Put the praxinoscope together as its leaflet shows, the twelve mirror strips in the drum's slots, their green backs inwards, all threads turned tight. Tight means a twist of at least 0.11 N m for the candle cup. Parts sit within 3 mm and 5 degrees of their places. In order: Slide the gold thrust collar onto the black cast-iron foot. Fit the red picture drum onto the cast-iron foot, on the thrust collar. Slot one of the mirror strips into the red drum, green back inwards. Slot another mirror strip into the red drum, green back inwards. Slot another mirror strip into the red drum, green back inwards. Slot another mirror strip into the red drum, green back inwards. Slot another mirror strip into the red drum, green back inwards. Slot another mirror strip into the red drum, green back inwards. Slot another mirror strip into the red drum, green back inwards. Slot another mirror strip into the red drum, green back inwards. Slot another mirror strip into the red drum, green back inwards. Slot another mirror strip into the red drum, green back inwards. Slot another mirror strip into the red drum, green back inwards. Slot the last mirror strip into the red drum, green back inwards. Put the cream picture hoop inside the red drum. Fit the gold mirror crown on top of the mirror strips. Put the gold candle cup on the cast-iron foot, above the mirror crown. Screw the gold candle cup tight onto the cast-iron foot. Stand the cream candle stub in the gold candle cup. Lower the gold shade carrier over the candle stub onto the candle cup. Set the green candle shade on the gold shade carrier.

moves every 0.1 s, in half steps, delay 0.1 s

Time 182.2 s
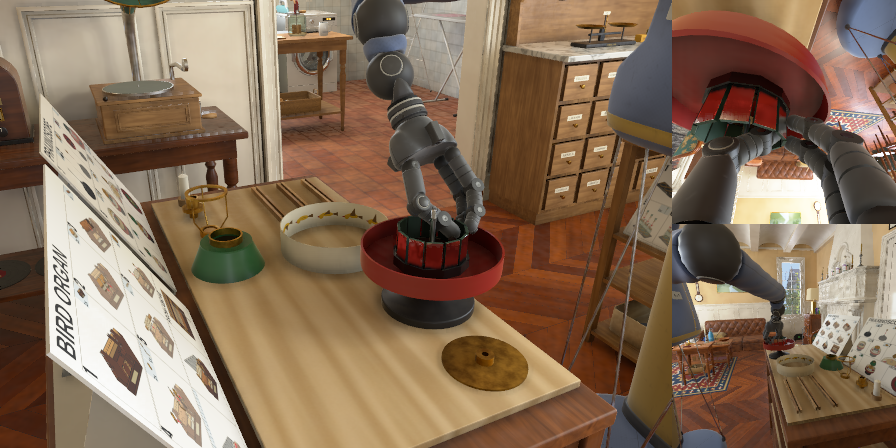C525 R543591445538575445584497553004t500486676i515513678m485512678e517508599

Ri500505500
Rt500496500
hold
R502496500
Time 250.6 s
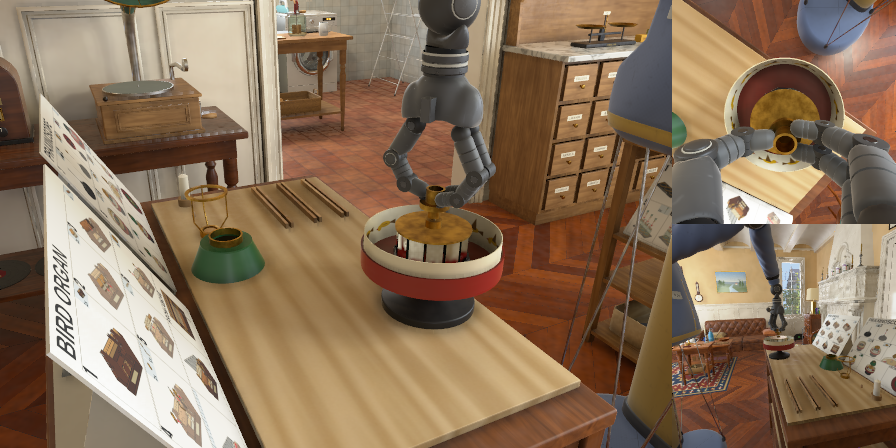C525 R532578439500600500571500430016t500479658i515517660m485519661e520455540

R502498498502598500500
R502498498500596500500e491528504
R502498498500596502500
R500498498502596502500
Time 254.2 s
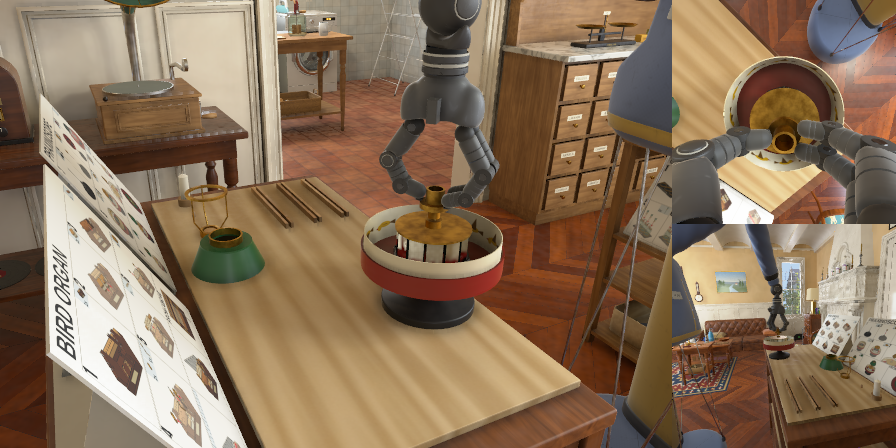C525 R532578438500600500599500485027t500474659i515524660m485524661e530434532

R502496498500400500500e521470480
R502498498500400500500
R505498497500400500500e523472479
R505498497500400502500
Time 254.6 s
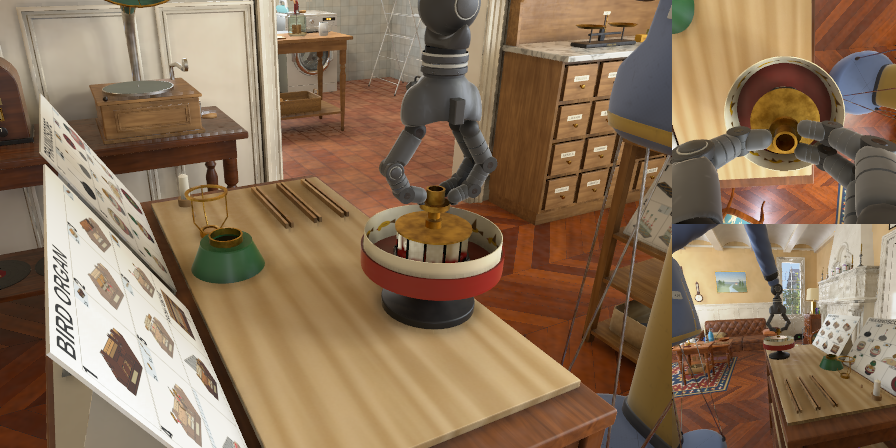C525 R532578438500600501587499549027t500474659i515524660m485524661e536427528

R502496498500400502500e525470479
R502496498500400500500
R505498497500400500500e526474475
R504498499500400500500
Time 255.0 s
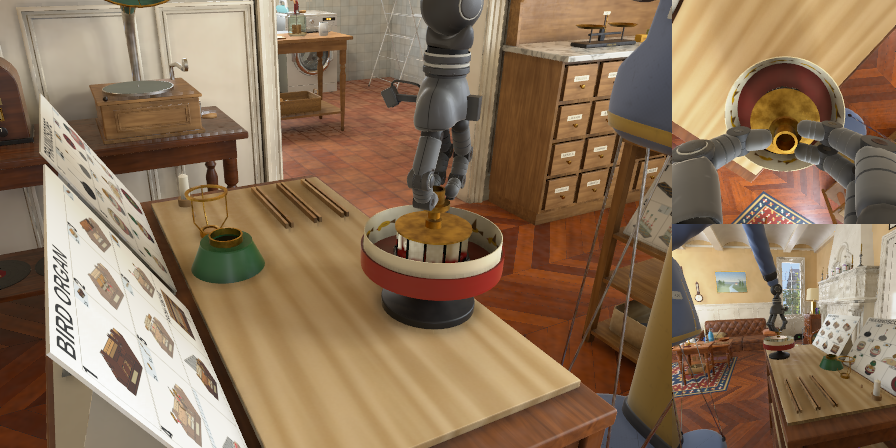C525 R532578438500600501530499595027t500474659i515524660m485524661e542420523

R504498499500400500500e530474474
R504498499500400500500
R504498499500400500500e531476472
R502496500500400500500
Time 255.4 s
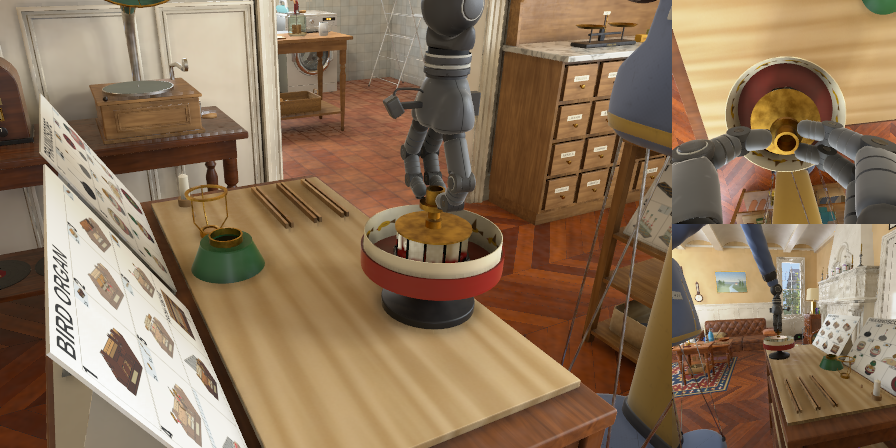C525 R533578438500600501448499586027t500474659i515524660m485524661e549413517

R504498499500398500500e531478470
R504498499500396500500
R504498499500398500500
R502496500500406500500e494506501
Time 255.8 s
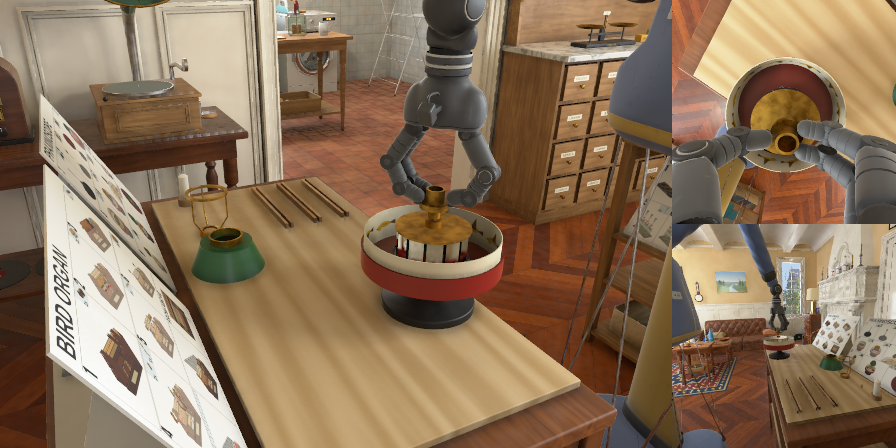C525 R533578438499600501406499534027t500474659i515524660m485524660e557408510

R502498500500418500500e458528532
R500500502500452500500
R500498500500484500500e484514509
hold
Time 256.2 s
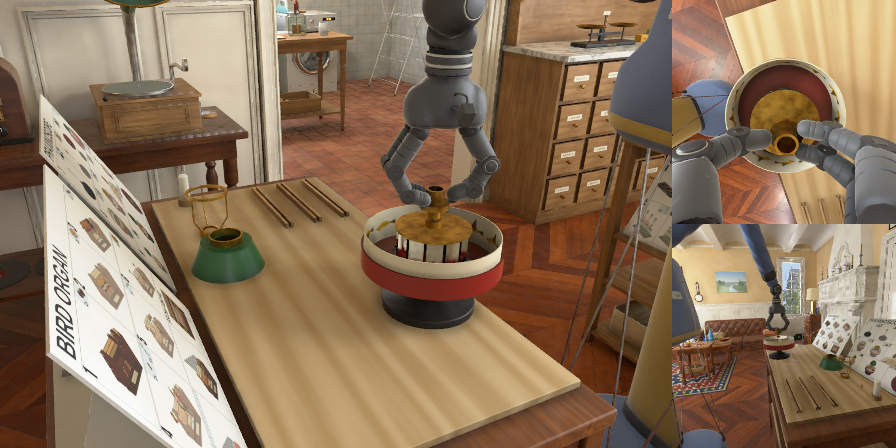C525 R532578438500600500401500487027t500474659i515524660m485524660e552411515

R505498497
hold
hold
Rt500506500i500495500m500494500
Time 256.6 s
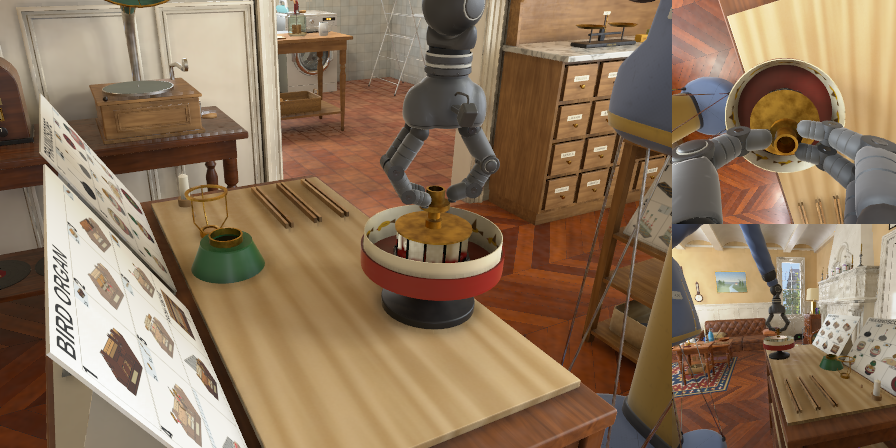C525 R533578438500600501401500486027t500474659i515524660m485524661e552411515

hold
Ri500495500
Rt500498500i500495500m500499500
Ri500495500m500499499
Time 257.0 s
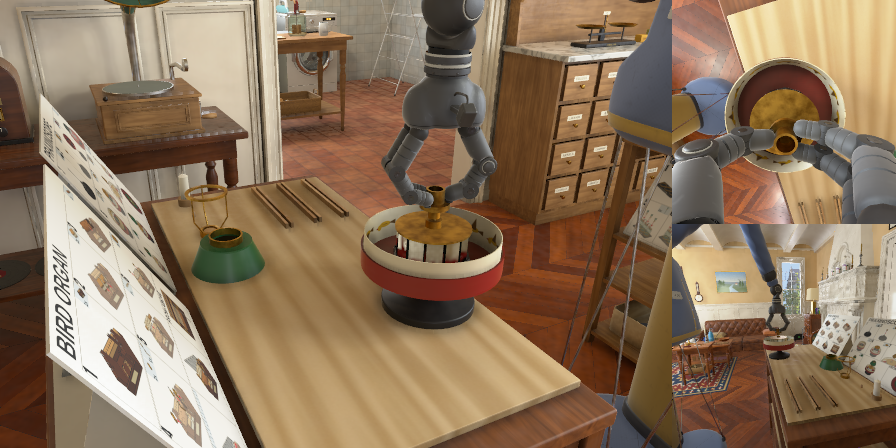C525 R533578438500600500401500487019t500479659i515519660m485520661e552411515

Ri500495500
Rt500503499i500499499m500497499
Rt500507497i500497497m500494497
Rt500508496i500495497m500493497
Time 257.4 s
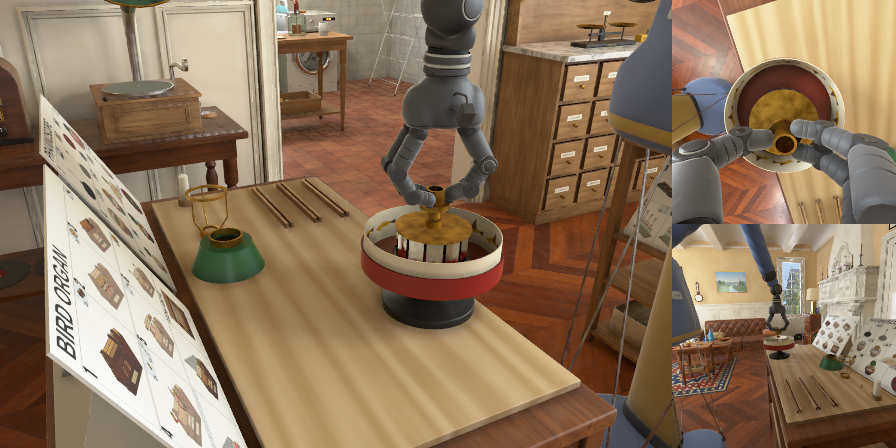C525 R533578438500600500401500487017t500478658i515517660m485519660e552411515

Rt500506497i500495497
R504496499500516500500t500506497i500494497m500493497e471524520
R504496499500548500500t500507497m500492497e428564555
R502498498500574500500i500493497m500491496e406592573
R502498500500590500500t500508496i500492496m500490495
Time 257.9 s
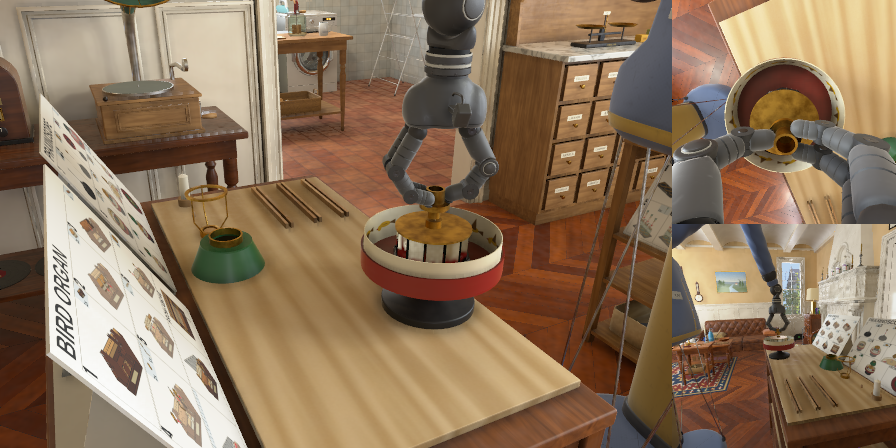C525 R533578438499600501400499510016t500479658i515517660m485519661e540422525

R504496499500598500500t500509495i500492496m500490495
R505496497500602500500
R504496499500604500500
R504498499500602500500
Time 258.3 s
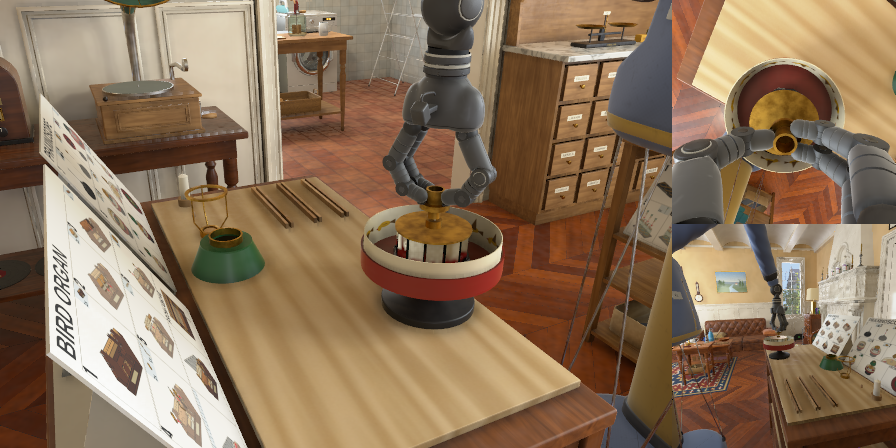C525 R532578438499600501432499574016t500479658i515517660m485519661e532431530

R504498499500600500500
R504496499498598500500e478536517
R504496499498596500500
R504496499500588500500
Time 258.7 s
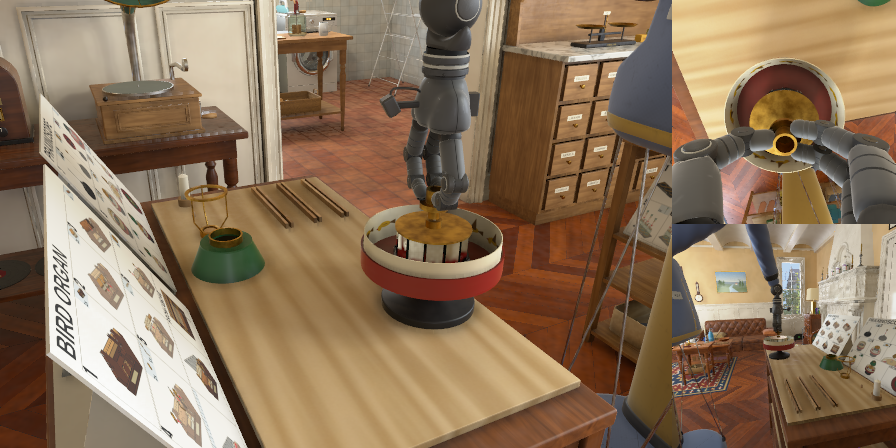C525 R532578438500600501500499600016t500479658i515516660m485519661e528438534

R504496499500572500500
R505496497500540500500
hold
hold
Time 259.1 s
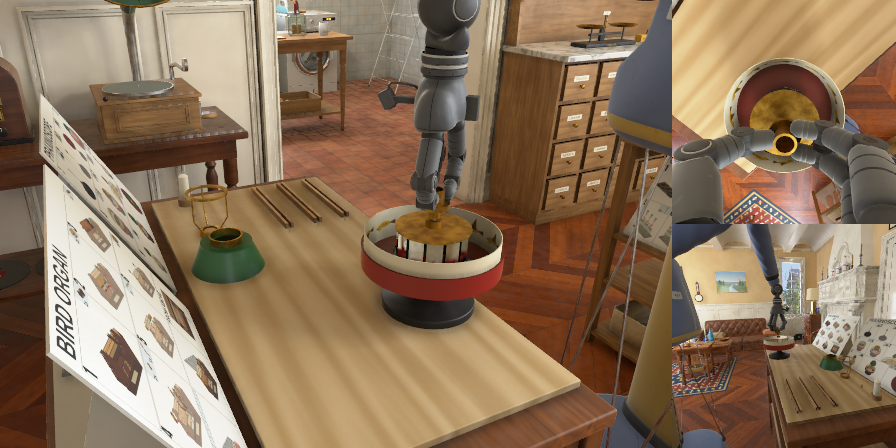C525 R532578438500600501541499591016t500479658i515516660m485519661e526442535

R505496497498526502500e495510503
R505496497498550502500
R504496499500560500500
R505496497500558500500
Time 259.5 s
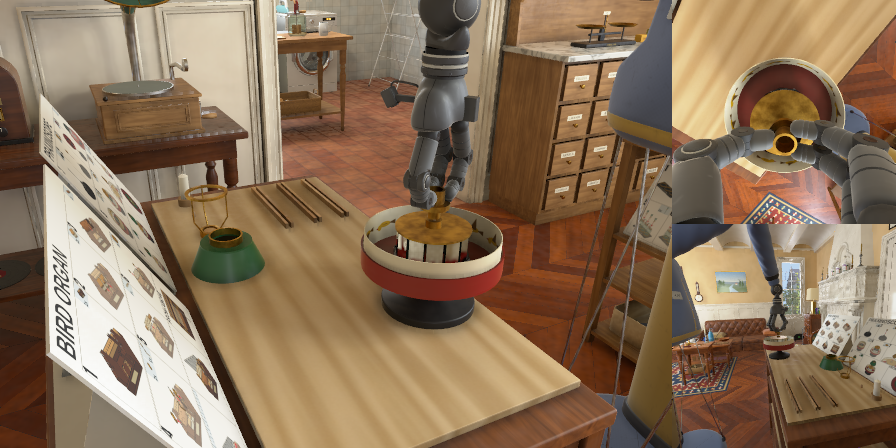C525 R532578438500600501561500579016t500479658i515516660m485519661e524445536

R505496497500536500500
hold
hold
R505496497500526502500e498506502
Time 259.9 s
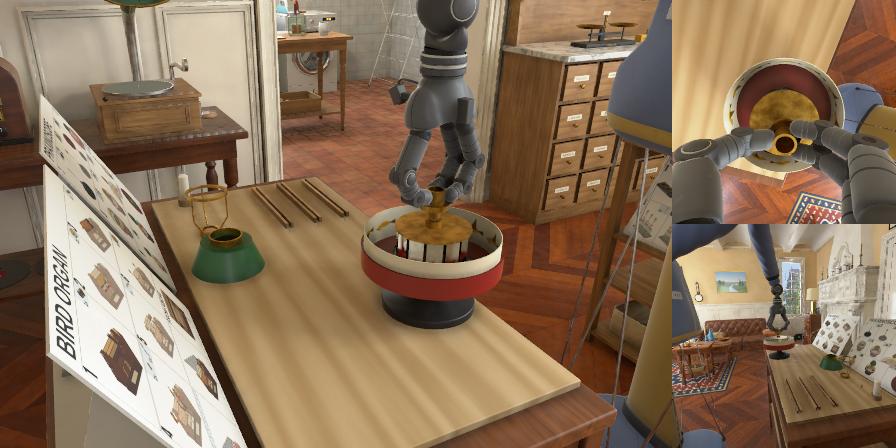C525 R532578438501600501576499565016t500479658i515516660m485519661e523447537

R505496497500552502500
R505496497498562502500
R503496497498558502500
R503496495500538500500i500495497m500489494
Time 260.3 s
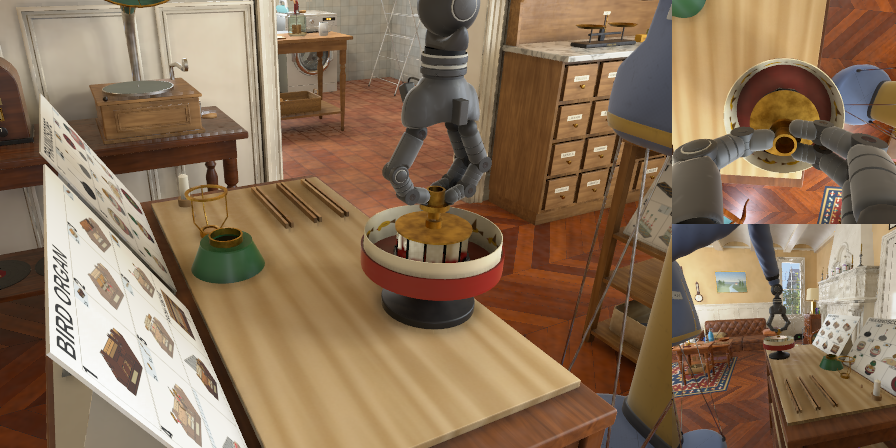C525 R532578439500600500594500535015t500479658i515514660m485520661e522450539

hold
hold
R504496493500514502500t500508496i500497498m500487494e500500498
R504496493500528502500
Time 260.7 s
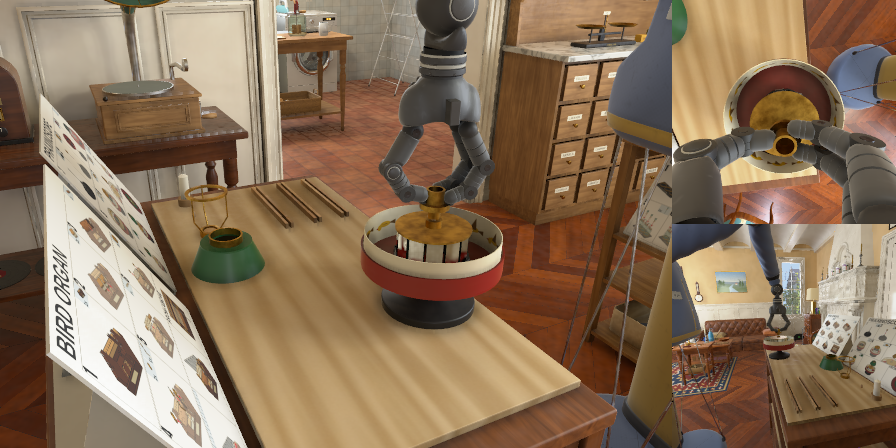C525 R532578439501600501597499523015t500479658i515513659m485520661e522451538

R504496493500534502500
R504496493500532502500i500499499
R502496492500520502500m500488494
R502496492
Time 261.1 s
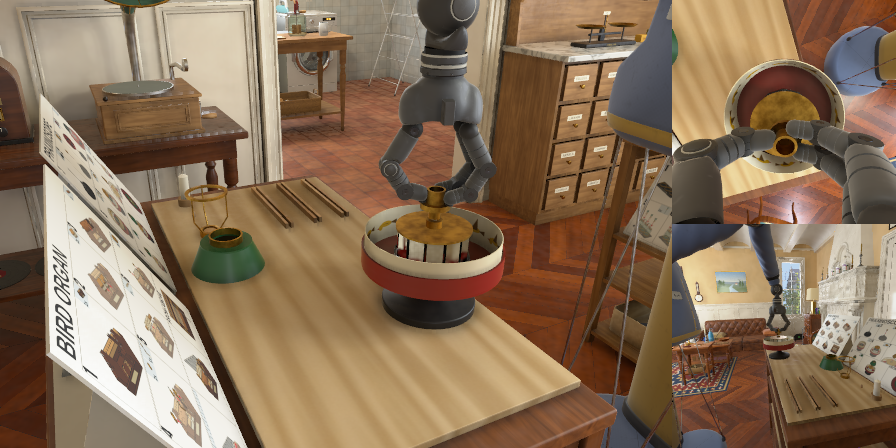C525 R532578439500600501600500501014t500480658i515511659m485521661e521453539

Rt500509496i500499499m500485493
hold
Rt500507497m500488495
Rt500502499i500499500m500496499
Rt500499500i500501500m500501500
Rt500498500i500502500m500502500
Rt500496500i500504500m500503500
R502496492500502500500t500495500i500505500m500504500
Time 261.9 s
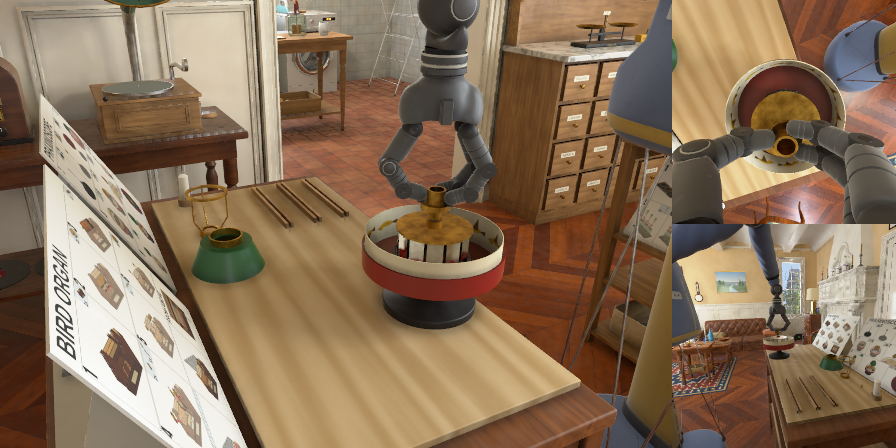C525 R532578439500600501600500501019t500476658i515513659m485523660e521453539

R504496493t500493500i500517500m500509500
Rt500495500i500519501m500509500
Ri500518500m500505499
Ri500505500m500498499
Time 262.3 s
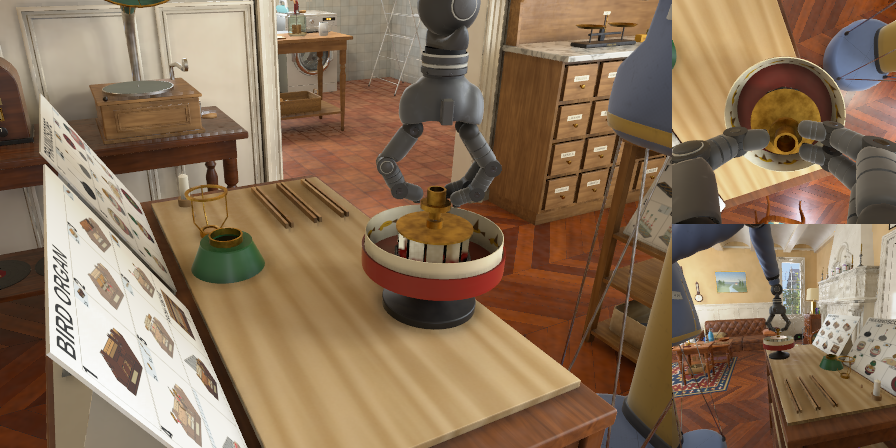C525 R532578438500600501600500500038t500471658i515532659m485531660e521453539

R502496500i500498500m500497500
R502484500m500497500
R500466500
R495446505i500498500
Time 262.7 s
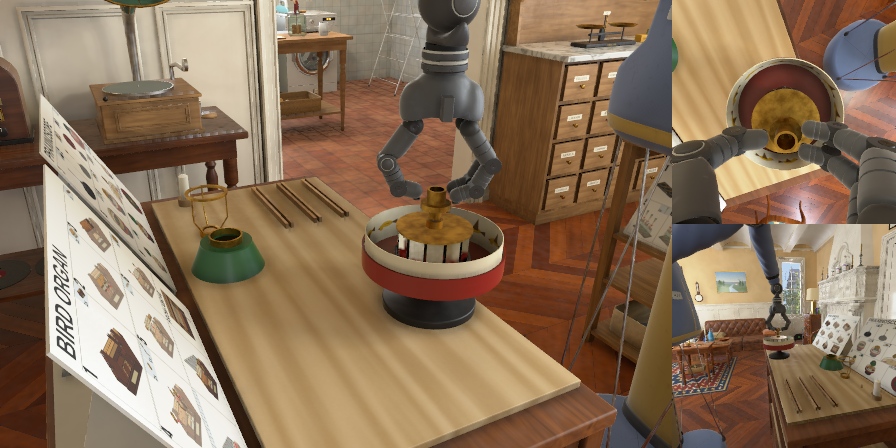C525 R532575438500600500600500500035t500470658i515529660m485528660e521451540

R484438515500504500500e508466526
R457466537500508500500e500482543
R431500558500512500500e491506557
R419520568500514500500
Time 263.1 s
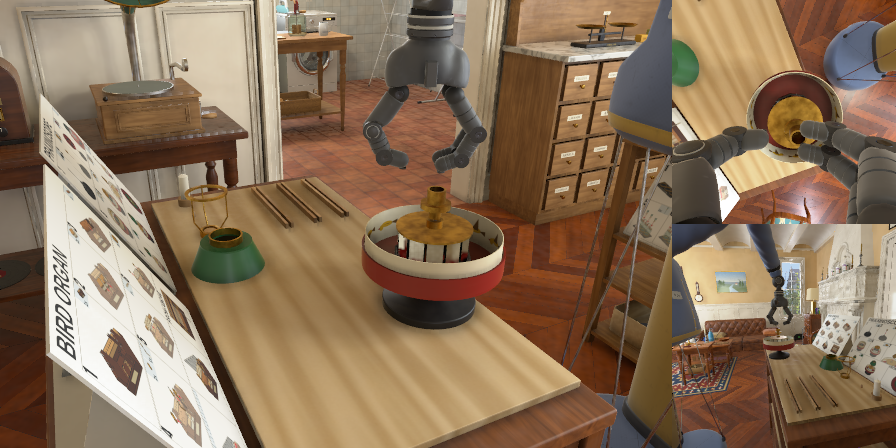C525 R523568446500600500600500494035t500471658i515528659m485528660e522447549

R419522568500514500500
R421520566502514500500
R421518566502514502500e492518552
R421518566502514502500e494516552
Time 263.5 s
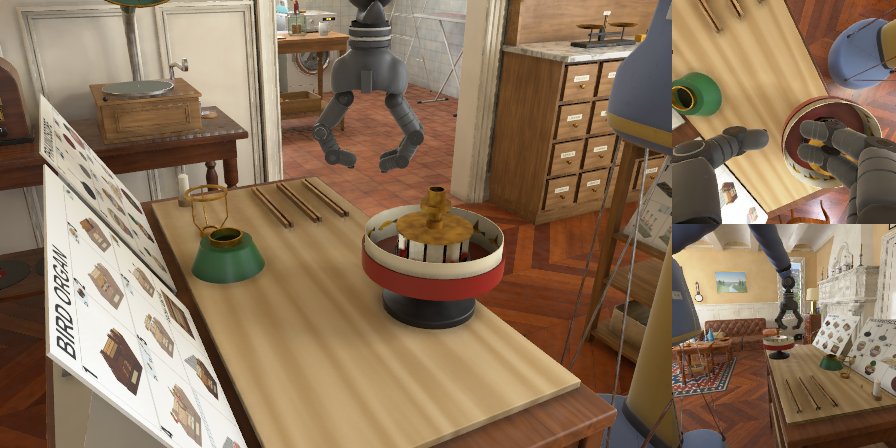C525 R505573461501600500599499484034t500471658i515527659m485528660e520451563

R421518566500514502500e495520550
R421520568500514502500e495524548
R419520568502514502500e496524544
R421520566502514502500e496524538
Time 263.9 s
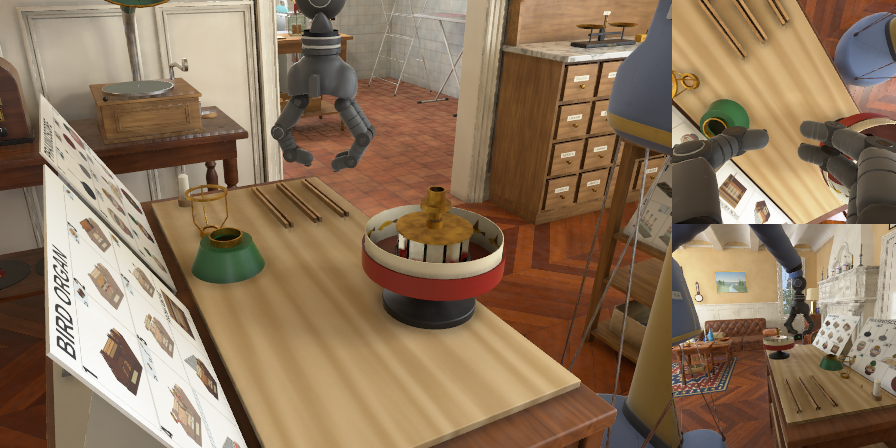C525 R487578476500600500596500474034t500471658i515527659m485528660e519455573

R421520566500514502500e496522534
R421518566500514502500
R421518566502514502500
R421518566502514502500
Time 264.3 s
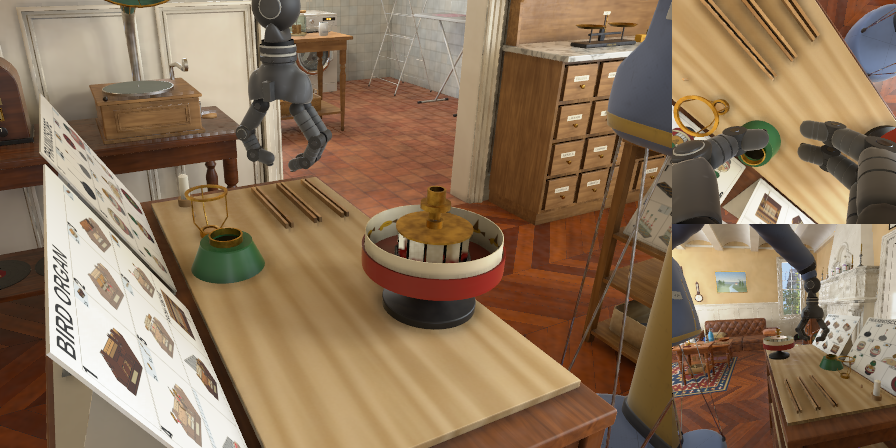C525 R469582490500600500593500464034t500471658i515527659m485528660e518459581

R421520566500514502500
R421520566500514502500e495526513
R421518568502514502500e495524505
R421518566502514502500e494526501
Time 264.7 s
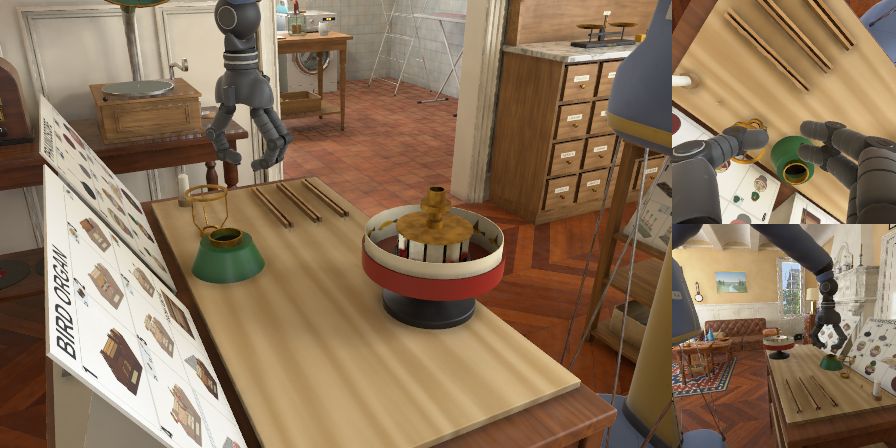C525 R451587505500600500589500454034t500471658i515527659m485528660e518464585

R421518566500514502500e492530498
R421518566500514502500
R421518566502514502500
R421520566502514502500
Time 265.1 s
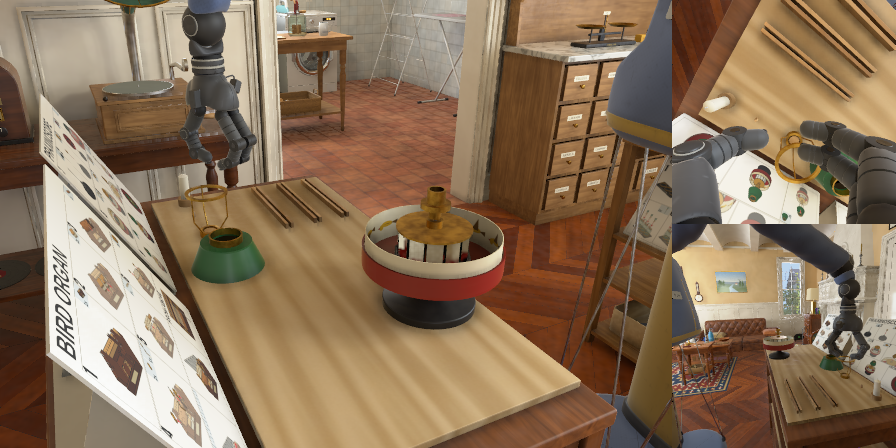C525 R433592520501600500583499445034t500471658i515527659m485528660e516470584

R424518565501512504500
R431516558501512504500
R442512548502510502500
R457508537502508502500
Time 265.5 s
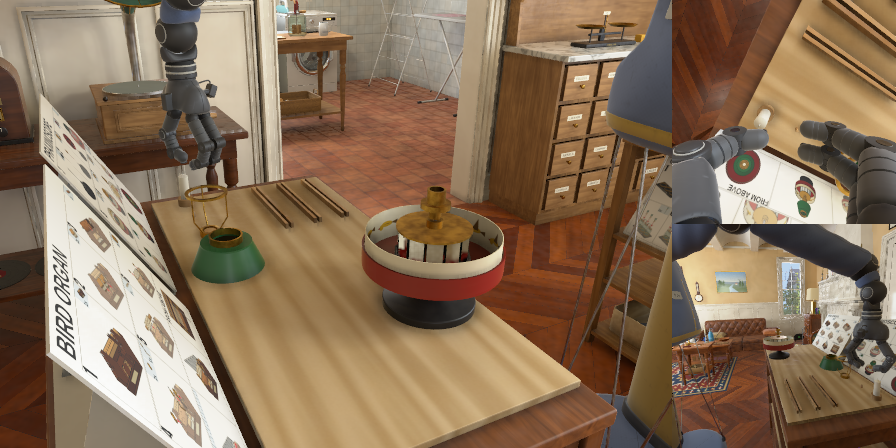C525 R418596533500600500578500438034t500471658i515527659m485528660e514477579

R470506526502506502500
R485500511
hold
R504496499
